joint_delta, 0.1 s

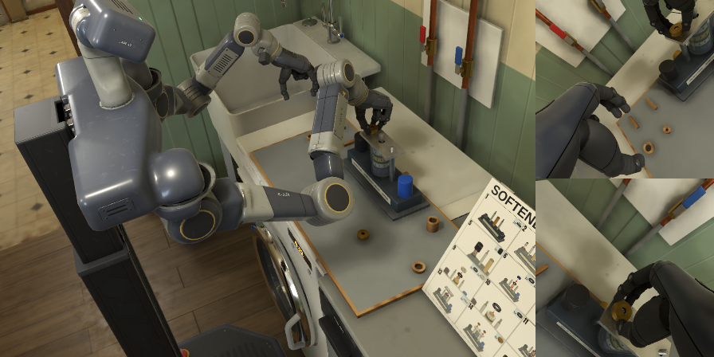R joints -5 68 -46 67 25 -87 36, 614 54 1024, 0 0 -100, 98 19 0, 18, tips 7 30 123, 25 61 125, 6 65 126, -10 41 58, -22 41 53. L joints 52 63 -49 105 56 -97 13, 505 253 1065, 0 0 -100, -97 26 0, 60, tips 15 -9 124, 24 -84 125, 7 -85 126, -10 -40 66, -21 -40 59. Torso joints 590. Base. Camera 44 -940 1839, 20 74 -64, 92 -37 -15

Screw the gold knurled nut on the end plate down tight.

R501501502498499498500485t517529488i496488496m499483492r500500499l500501499 L499500500500500500500501t500500500i500500500m500501500r500500500l499500500 B500500500
